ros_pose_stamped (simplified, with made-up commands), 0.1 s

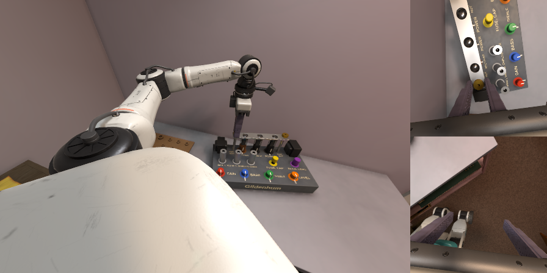R 330 -260 1093, 0 0 -100, 0 -100 0, 128. L 452 425 971, 0 0 -100, -60 -80 0, 31. Base. Head 62 40. Camera 110 75 1338, 36 68 -64, 88 -47 0
right_pose: {position: {x: 0.3299, y: -0.2603, z: 1.0925}, orientation: {x: 1.000, y: 0.000, z: 0.000, w: 0.000}}
right_gripper: {position: 0.1280}
left_pose: {position: {x: 0.4519, y: 0.4252, z: 0.9714}, orientation: {x: -0.949, y: 0.315, z: -0.001, w: 0.002}}
left_gripper: {position: 0.0313}
base: {forward: 0.0000, left: 0.0000, turn_left: 0.000}
head: {pan: 1.082, tilt: 0.697}

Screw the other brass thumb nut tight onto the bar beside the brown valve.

left_pose: {position: {x: 0.4516, y: 0.4250, z: 0.9714}, orientation: {x: -0.954, y: 0.301, z: -0.001, w: 0.002}}
left_gripper: {position: 0.0003}
